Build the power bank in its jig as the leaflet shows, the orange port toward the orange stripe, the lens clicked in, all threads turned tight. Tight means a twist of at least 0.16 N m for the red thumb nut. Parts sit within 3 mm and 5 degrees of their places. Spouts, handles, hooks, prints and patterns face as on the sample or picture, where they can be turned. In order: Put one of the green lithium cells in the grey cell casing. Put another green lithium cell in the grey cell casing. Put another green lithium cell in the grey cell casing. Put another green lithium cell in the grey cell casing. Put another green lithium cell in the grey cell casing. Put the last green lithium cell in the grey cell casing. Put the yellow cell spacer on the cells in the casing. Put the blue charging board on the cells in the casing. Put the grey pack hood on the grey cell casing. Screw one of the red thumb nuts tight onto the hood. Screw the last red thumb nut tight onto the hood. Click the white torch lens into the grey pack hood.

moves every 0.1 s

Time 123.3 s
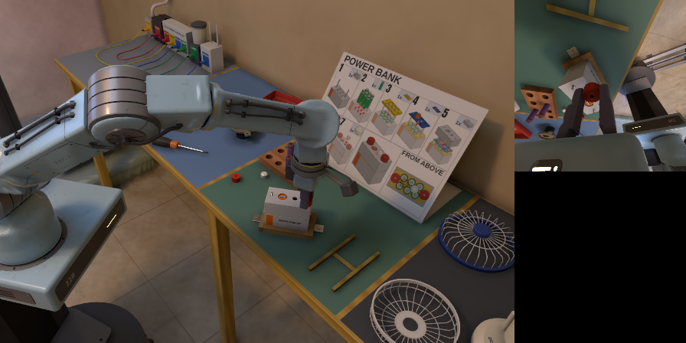C539 R530654411500600500462500408022e457580383

R506505526500483500500
R504508519500487500500
R502510511500492500500
R501507505
hold
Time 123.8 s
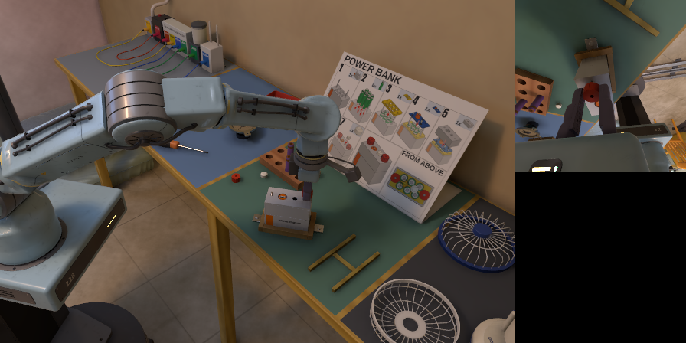C539 R532658420500600500481500402022e460583387

R500500500
hold
hold
hold
R500502500
R500504500
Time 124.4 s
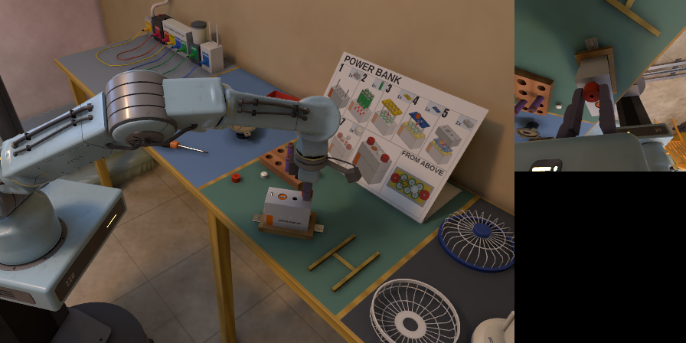C539 R532658420500600500481500402022e460584387

R500505500
R500505500
R500506500
R500507500500502500500
R499505500500512500500
